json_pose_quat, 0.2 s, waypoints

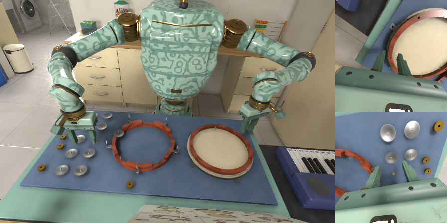R 554 -325 98, 0 1 -100, 10 -99 -1, 56. L 430 296 97, 0 1 -100, 42 -91 0, 32. Base. Camera 991 -28 603, -78 -1 -62, -5 100 5
{"right": {"position": [0.554, -0.325, 0.098], "rotation": [0.003, -0.999, -0.050, 0.001], "gripper": 0.056}, "left": {"position": [0.430, 0.296, 0.097], "rotation": [0.003, -0.976, -0.217, -0.002], "gripper": 0.032}, "base": [0.000, 0.000, 0.000]}

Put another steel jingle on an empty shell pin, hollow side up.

{"right": {"position": [0.555, -0.326, 0.097], "rotation": [0.000, -0.999, -0.050, -0.002]}}
